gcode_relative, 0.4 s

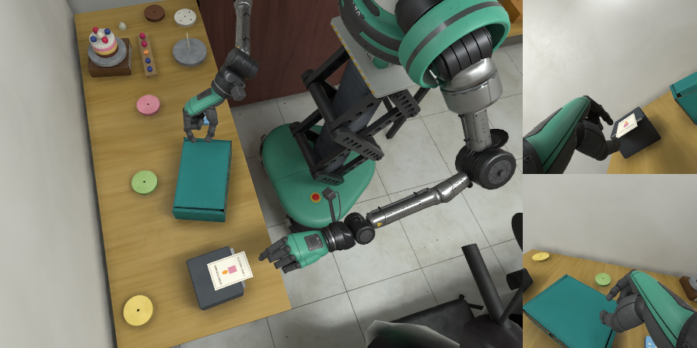R 529 66 941, 19 43 -88, 96 -27 7, 10, tips 15 28 124, 15 64 126, 6 44 74, -10 40 66, -22 40 59. L 471 412 914, 72 -3 -69, -69 1 -72, 14, tips 15 -26 124, 16 -67 126, 7 -43 74, -10 -40 66, -21 -39 59. Base. Camera 602 552 1792, -20 -36 -91, -93 36 6

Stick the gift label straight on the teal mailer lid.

T1 G91 G1 X2.5 Y14.4 Z-1.8 A-0.5 B0.3 C0.0 S0.9
T1 M100 (thumb) 0.6 5.8 -0.9
T1 M100 (index) 0.9 -4.6 -1.1
T1 M100 (little) 0.9 -0.5 -0.7
T2 G91 G1 X7.0 Y-1.4 Z-9.1 A0.2 B-3.4 C0.0 S14.2
